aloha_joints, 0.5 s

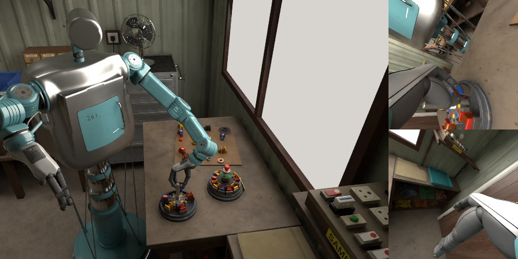R joints 59 65 -20 115 69 -99 31, 451 -375 437, 0 0 -100, 100 0 0, 96, tips 15 -12 123, 21 106 124, 4 106 125. L joints 49 22 -52 62 87 -92 -126, 441 127 83, 13 -25 -96, 84 53 -2, 13, tips 15 -32 124, 23 -60 126, 6 -61 125. Torso joints 409. Base. Camera 1038 -567 960, -51 67 -54, 79 62 2
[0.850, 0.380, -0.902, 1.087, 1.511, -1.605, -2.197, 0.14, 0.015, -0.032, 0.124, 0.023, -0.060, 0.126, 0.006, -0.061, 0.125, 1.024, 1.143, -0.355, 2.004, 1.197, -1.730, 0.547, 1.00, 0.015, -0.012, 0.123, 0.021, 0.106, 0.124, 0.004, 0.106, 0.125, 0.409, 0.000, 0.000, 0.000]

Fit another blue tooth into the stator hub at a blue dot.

[0.843, 0.363, -0.907, 1.041, 1.500, -1.587, -2.231, 0.00, 0.017, -0.050, 0.118, 0.022, -0.050, 0.123, 0.006, -0.054, 0.122, 1.024, 1.143, -0.355, 2.005, 1.197, -1.730, 0.547, 1.00, 0.015, -0.012, 0.123, 0.021, 0.106, 0.124, 0.004, 0.106, 0.125, 0.409, 0.000, 0.000, 0.000]
